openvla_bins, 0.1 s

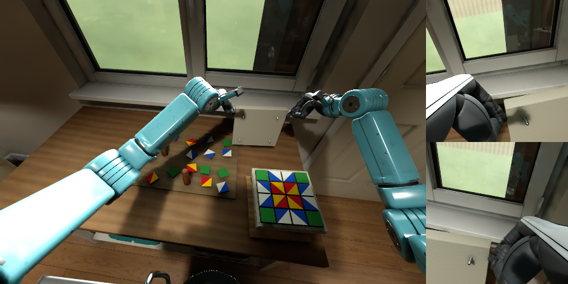R 276 -96 608, -51 41 76, 30 -73 61, 0, tips 21 44 80, 17 49 125, 6 43 74. L 71 -110 623, 53 48 70, 14 76 -63, 0, tips 21 -44 80, 18 -44 123, 6 -43 74. Base. Head 5 48. Camera 1381, 0 -67 -74

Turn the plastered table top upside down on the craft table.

128 128 128 128 128 128 0 128 128 128 128 129 128 128 128 128 128 128 128 128 128 128 0 128 128 128 128 128 128 128 128 128 128 132 128 128 128
